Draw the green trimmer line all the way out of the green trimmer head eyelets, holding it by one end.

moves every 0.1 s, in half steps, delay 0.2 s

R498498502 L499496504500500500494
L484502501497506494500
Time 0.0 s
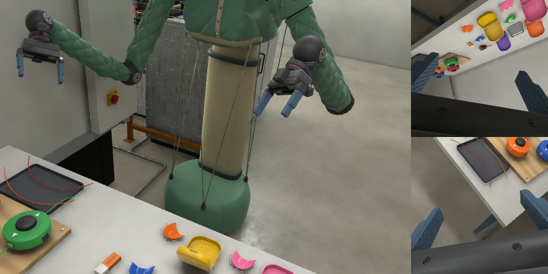C530 R375609510524564427424465445110e421644636 L550596451451565441541458419110e646628564

R501498504 L459510497494514487485
L430518492490522479500
L409524488487530474491
R498498502 L396530486487536472500
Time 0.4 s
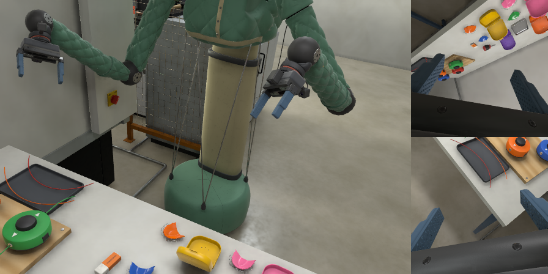C530 R375609510524564427424465445110e421644636 L544598451451566443533454418095e646627562

L396530486487536472491e465470413
L394530488487538472500
L394530488485540472490
R501496504 L394530488485540472500
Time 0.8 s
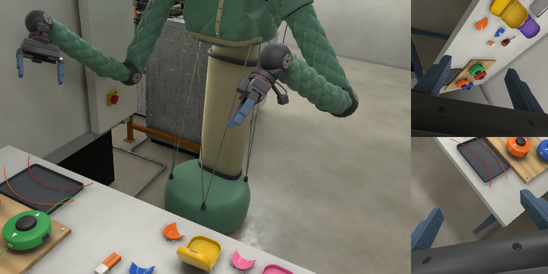C530 R375609510524564427424465445110e421644636 L524605447452571449502442418077e641622546

L394532488485540474491
L392532486485540474500
L394532486488540476491
L392532486488542476500
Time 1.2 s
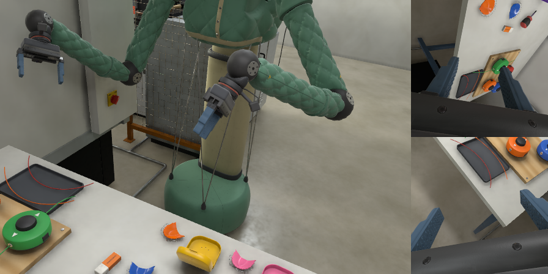C530 R375609510524564427424465445110e421644636 L502613443453576455468437429058e630618531

L396532486488542476490
L394534486486544478500e411480444
L394534486486544478491
L398536487486542480500
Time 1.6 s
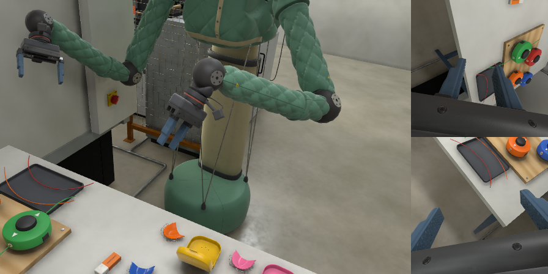C530 R375609510524564427424465445110e421644636 L480620439454580462439440448039e613615519

L398536487489542482492
L398538487489544482500
L398538485489544482500
L400544487487544482500
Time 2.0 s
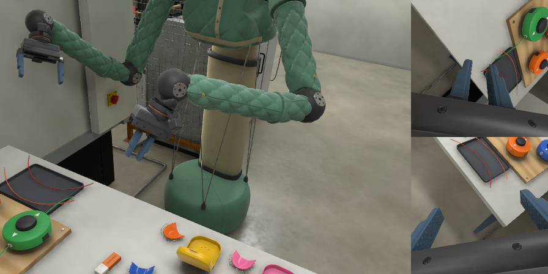C530 R375609510524564427424465445110e421644636 L458629436455584468419447476022e596611510

L400546487487546484500
L412546487489542486500
L423544487492538487500
L437544489492534489500
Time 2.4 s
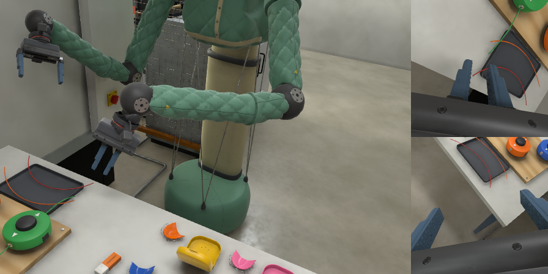C530 R375609510524564427424465445110e421644636 L438639432457587475410458508022e576607504

L454538492493528493500e430480494
L477526494495516495500
L494510499498506498500
R502496502
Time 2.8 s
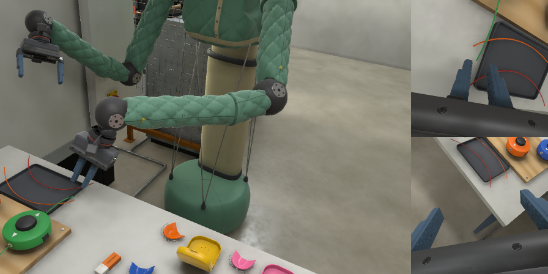C530 R375609510524564427424465445110e421644636 L425648429458589480411465530022e561603502

hold
hold
L500496502
hold
L501492504
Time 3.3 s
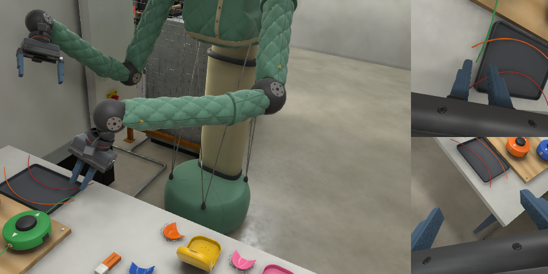C530 R375609510524564427424465445110e421644637 L425649429459589480412466532022e559602502

R500496502
hold
hold
hold
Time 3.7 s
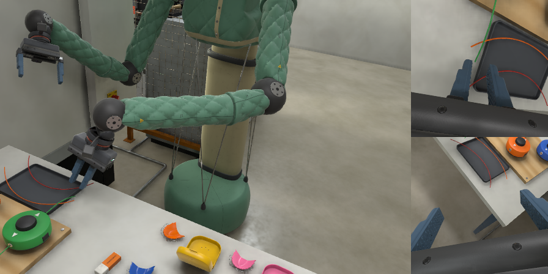C530 R375609510524564427424465445110e421644636 L425648430459589480412466531022e559602502

L495516497
L488532492
L484536493
L486530492
L491526493
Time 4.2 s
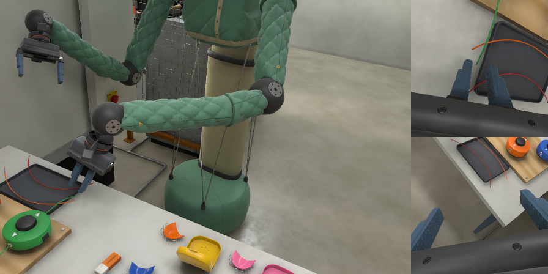C530 R375609510524564427424465445110e421644636 L424652428459589481411466531022e557603502

L491520497
L494512501
hold
hold
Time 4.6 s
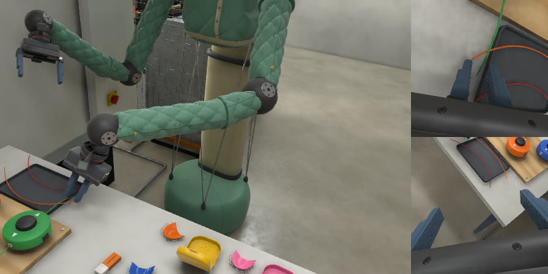C530 R375609510524564427424465445110e421644636 L421658427459589481412466531022e553604504

L502496502500500500478
hold
hold
hold
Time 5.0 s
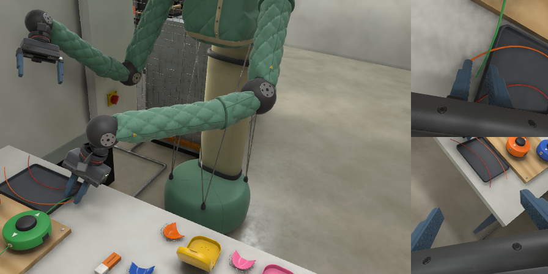C530 R375609510524564427424465445110e421644636 L421659427459589480411466531021e552604504

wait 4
L504496499
hold
hold
hold
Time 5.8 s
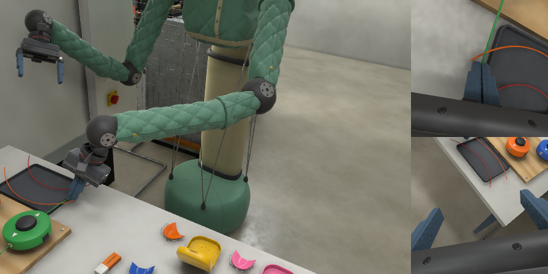C530 R375609510524564427424465445110e421644636 L421659427459589480411466531000e552604504

L505480515
L509466529
L516464546
L520472559e529510501
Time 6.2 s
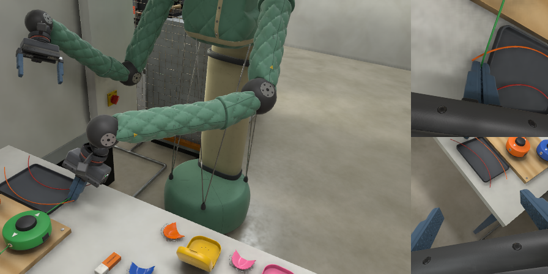C530 R375609510524564427424465445110e421644636 L421658427459589480411466531000e553604504

L527482572
L531490582
L532498590500502500500
L532496590
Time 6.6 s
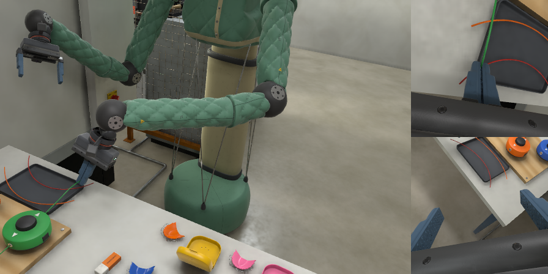C530 R375609510524564427424465445110e421644636 L425652439459589480411466531000e563606504

L534496588e539520515
L532496590e537518516
L531494586
L529496584
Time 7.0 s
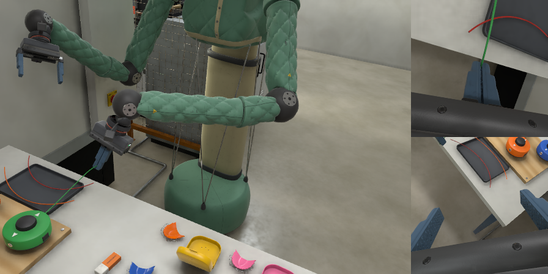C530 R375609510524564427424465445110e421644636 L432652457458589480412466532000e575612508

L526496567
L519498550
L509498527
hold
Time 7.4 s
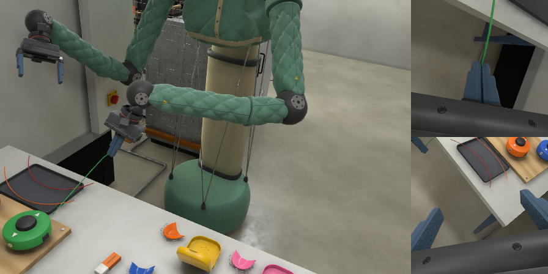C530 R375609510524564427424465445110e421644636 L438652473458589480412466532000e583616512

hold
hold
hold
hold
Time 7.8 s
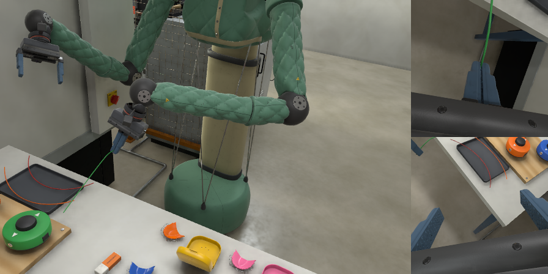C530 R375609510524564427424465445110e421644636 L439652476458589480412466532000e584617513

hold
hold
hold
hold
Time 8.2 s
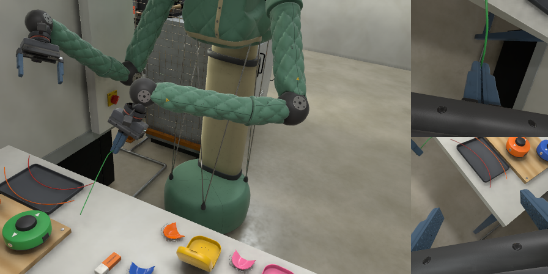C530 R375609510524564427424465445110e421644636 L439652476458589481412466532000e584617513

hold
hold
hold
L503486483
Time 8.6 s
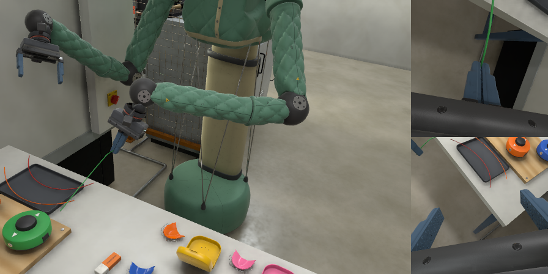C530 R375609510524564427424465445110e421644636 L439652476458589481412466532000e584617513

L507474460
L511462433500498500500
L516460416e488464468
L518468404504500499500
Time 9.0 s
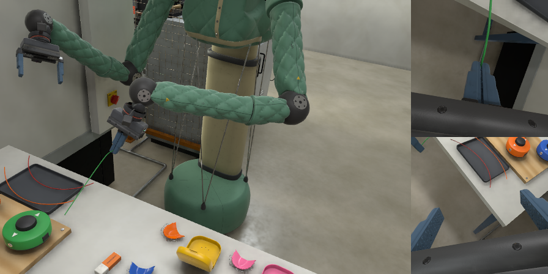C530 R375609510524564427424465445110e421644636 L439649473458589480412466532000e584615512

L519482397506502497500
L517500400510504496500
L517510402511504496500
L515522414511504496500
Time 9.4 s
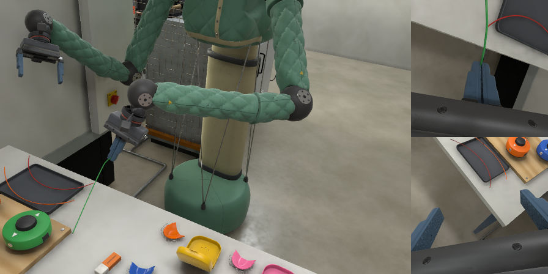C530 R375609510524564427424465445110e421644636 L442644453459590483411466531000e583608506

L513530433508504497500
L508540454504502497500
L507548470
L504546485
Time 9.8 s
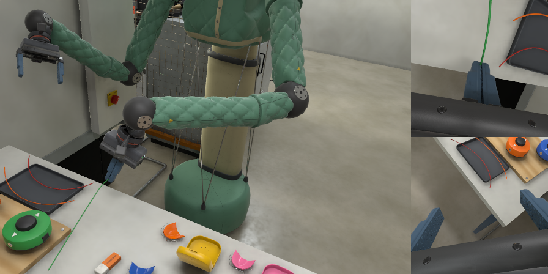C530 R375609510524564427424465445110e421644636 L445649435461592491411466531000e577604502

L503538491
L502522498
hold
hold
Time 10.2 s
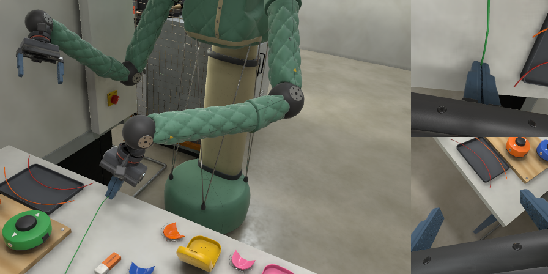C530 R375609510524564427424465445110e421644636 L446659430462592492411466532000e574605503

hold
L500496502500500500516
hold
hold
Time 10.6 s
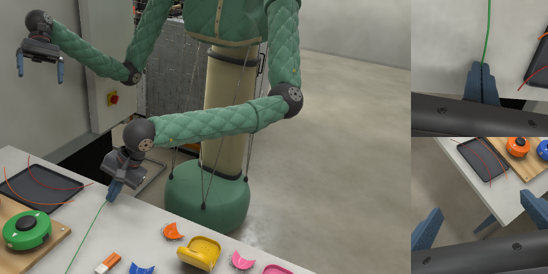C530 R375609510524564427424465445110e421644636 L446660430462592492411466531000e574606503

hold
L505484503500500500515
L509464505e500486490
L517440505500500500528
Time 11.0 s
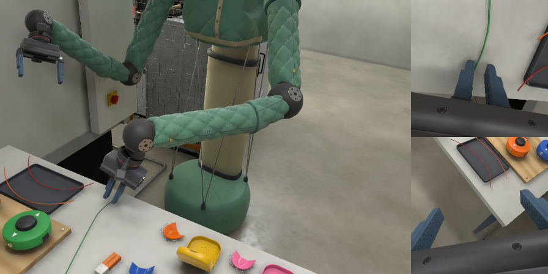C530 R375609510524564427424465445110e421644636 L446660430462592492411466531026e574606503

L523420506
L526410508500500500528
L525406506
L521418506
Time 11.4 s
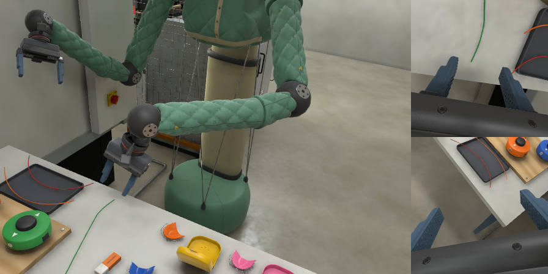C530 R375609510524564427424465445110e421644636 L450647431462592492411466531070e579602501

L517436505
L511460506
hold
L500494502
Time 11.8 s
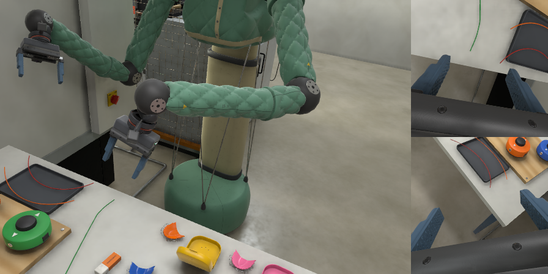C530 R375609510524564427424465445110e421644636 L454633432462592491411466531080e585598498

hold
hold
L501496504
hold
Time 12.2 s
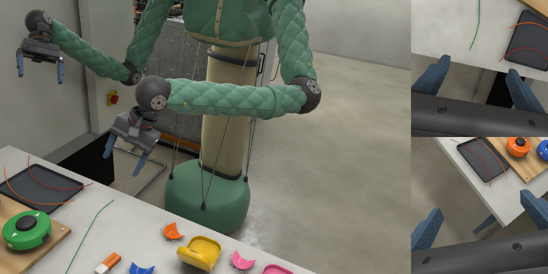C530 R375609510524564427424465445110e421644636 L454632431462592492411466531080e585597498

hold
hold
hold
hold
hold
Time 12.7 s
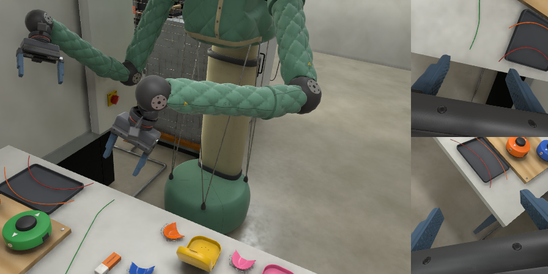C530 R375609510524564427424465445110e421644636 L454632432462592492411466531080e585597498

hold
hold
hold
hold
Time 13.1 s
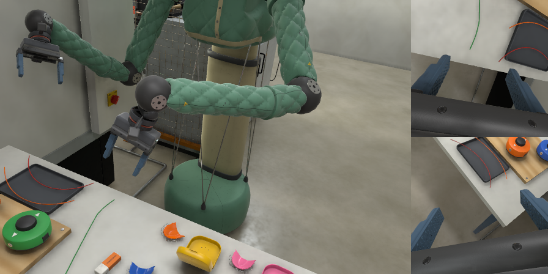C530 R375609510524564427424465445110e421644636 L454632432462592492411466531080e585597498

done
